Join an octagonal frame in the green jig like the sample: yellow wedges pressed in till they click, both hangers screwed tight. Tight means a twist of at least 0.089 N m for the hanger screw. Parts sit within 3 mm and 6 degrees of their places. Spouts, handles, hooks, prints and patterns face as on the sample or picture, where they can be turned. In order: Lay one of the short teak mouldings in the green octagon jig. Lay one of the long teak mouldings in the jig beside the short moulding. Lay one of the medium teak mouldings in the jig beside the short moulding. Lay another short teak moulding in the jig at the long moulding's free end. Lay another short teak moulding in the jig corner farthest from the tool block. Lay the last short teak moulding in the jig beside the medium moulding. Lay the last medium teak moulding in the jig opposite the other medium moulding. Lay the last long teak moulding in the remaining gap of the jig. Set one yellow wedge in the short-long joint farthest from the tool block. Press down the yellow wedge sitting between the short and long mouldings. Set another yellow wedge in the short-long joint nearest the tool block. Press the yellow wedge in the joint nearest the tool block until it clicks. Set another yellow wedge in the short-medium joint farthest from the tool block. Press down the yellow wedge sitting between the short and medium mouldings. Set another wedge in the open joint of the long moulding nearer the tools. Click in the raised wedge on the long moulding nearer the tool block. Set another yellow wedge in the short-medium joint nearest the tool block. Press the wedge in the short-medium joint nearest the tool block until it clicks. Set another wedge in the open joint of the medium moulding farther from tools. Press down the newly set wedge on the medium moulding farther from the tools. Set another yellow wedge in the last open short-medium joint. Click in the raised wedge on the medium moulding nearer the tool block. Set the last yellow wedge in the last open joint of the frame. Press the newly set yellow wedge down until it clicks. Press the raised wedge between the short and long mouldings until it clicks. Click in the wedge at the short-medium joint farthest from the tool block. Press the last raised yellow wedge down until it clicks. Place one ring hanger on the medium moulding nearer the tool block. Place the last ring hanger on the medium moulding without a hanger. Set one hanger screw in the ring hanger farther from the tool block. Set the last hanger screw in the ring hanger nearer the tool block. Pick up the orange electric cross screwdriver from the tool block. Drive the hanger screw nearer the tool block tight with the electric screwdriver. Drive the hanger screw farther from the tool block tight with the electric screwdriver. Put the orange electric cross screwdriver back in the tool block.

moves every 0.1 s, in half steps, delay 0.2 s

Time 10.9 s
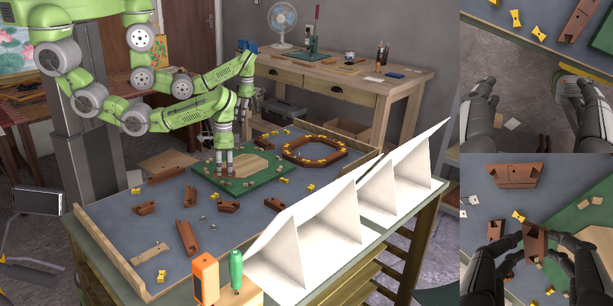C528 R494663536499600491497509600035t518474646i518525646m482525646r482475646e420619551 L517660659500600500450500413126t518574647i518426647m482426647r482574647e445622648

R518516512
R505516503
R498510499
hold
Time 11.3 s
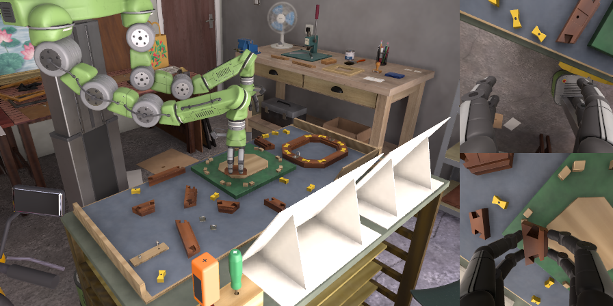C528 R503666543498600491508509599035t518474646i518525646m482525646r482475646e427613553 L517660659500600500450500413126t518574647i518426647m482426647r482574647e444622648

hold
R498498499
hold
hold
hold
